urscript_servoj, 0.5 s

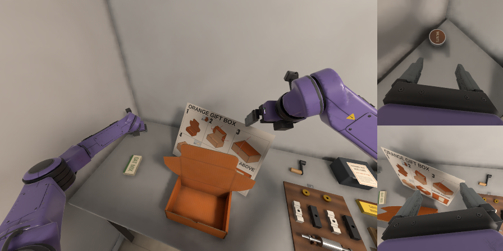R joints 93 44 114 109 37 112 12, 554 -134 365, 56 12 -82, 21 -98 0, 94. L joints 62 51 111 67 28 68 34, 691 462 66, 51 28 -81, 48 -88 0, 80. Torso joints 776. Base. Camera 132 20 680, 73 17 -66, 23 -97 0
servoj([1.6315, 0.7760, 1.9816, 1.9055, 0.6453, 1.9529, 0.2157]) # right
rq_move(0) # right
servoj([1.0892, 0.8837, 1.9407, 1.1608, 0.4875, 1.1867, 0.5880]) # left
rq_move(37) # left
set_torso([0.776])
set_base([0.000, 0.000, 0.0000])

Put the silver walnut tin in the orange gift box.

servoj([1.6335, 0.7977, 1.9834, 1.9178, 0.6478, 1.9586, 0.2173]) # right
servoj([1.0639, 0.9691, 1.9445, 1.2177, 0.5021, 1.1800, 0.6199]) # left
set_base([0.000, 0.000, -0.0492])
